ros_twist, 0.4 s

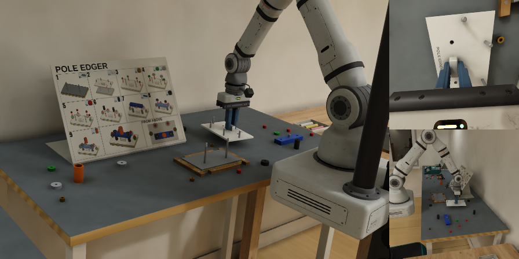R 525 -58 51, 0 0 -100, 20 98 0, 13. Base. Camera -563 1262 614, 65 -68 -33, -70 -71 8

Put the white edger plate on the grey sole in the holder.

twist: {linear: {x: -0.041, y: 0.142, z: 0.051}, angular: {x: -0.01, y: 0.00, z: -1.02}}
gripper: {position: 0.000}
cmd_vel: {linear: {x: 0.000, y: 0.000}, angular: {z: 0.000}}
